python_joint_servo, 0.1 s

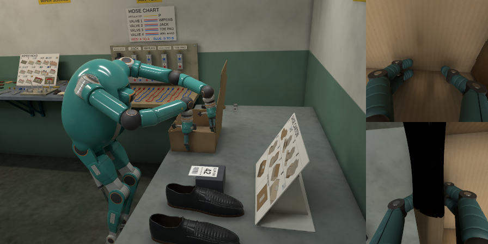R joints 77 46 -55 87 68 -96 -37, 536 -176 27, 0 -8 -100, -1 100 -8, 5, tips 0 -2 143, 12 20 147, -12 20 147. L joints 91 28 -66 56 69 -77 -43, 650 69 24, 19 -2 -98, 0 100 -2, 53, tips 0 36 145, 12 -34 147, -12 -34 147. Torso joints 437. Base. Camera 867 -1546 735, -23 90 -37, 97 23 -6
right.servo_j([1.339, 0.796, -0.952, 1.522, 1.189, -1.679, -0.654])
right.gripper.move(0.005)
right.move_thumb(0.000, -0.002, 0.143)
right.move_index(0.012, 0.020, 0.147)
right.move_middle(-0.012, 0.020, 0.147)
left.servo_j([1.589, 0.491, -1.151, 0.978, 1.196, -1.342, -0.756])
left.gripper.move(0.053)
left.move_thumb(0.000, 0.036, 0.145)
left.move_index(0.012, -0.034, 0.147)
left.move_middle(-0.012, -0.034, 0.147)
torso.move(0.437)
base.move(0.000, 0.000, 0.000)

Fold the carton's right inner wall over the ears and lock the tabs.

right.servo_j([1.354, 0.778, -0.970, 1.490, 1.173, -1.691, -0.659])
right.gripper.move(0.000)
right.move_index(0.012, 0.019, 0.146)
right.move_middle(-0.012, 0.019, 0.147)
left.servo_j([1.598, 0.509, -1.143, 1.016, 1.197, -1.365, -0.738])
left.gripper.move(0.054)
left.move_index(0.012, -0.035, 0.147)
left.move_middle(-0.012, -0.035, 0.147)
